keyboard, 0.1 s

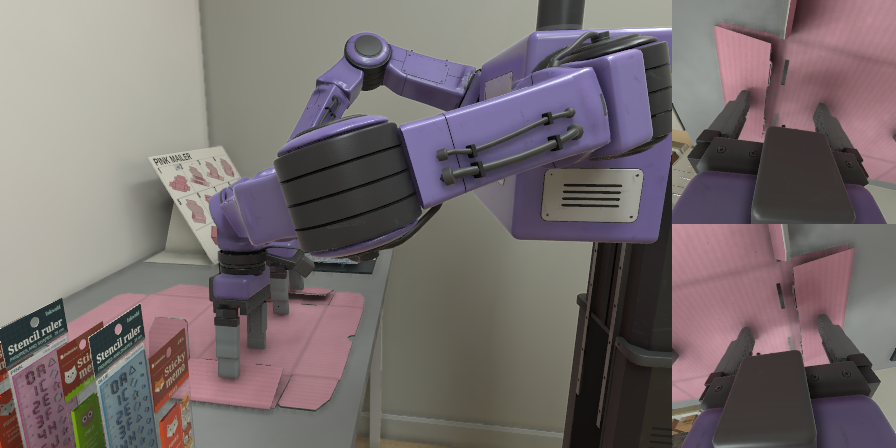R -92 335 825, 2 100 7, 20 -8 98, 93. L -136 336 604, -2 99 -12, 19 12 97, 93. Base. Camera 358, 0 23 97, 100 1 0

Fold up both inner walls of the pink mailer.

R> d1 r11 w6 k4 j1 x1 L> a1 r11 s7 i4 l1
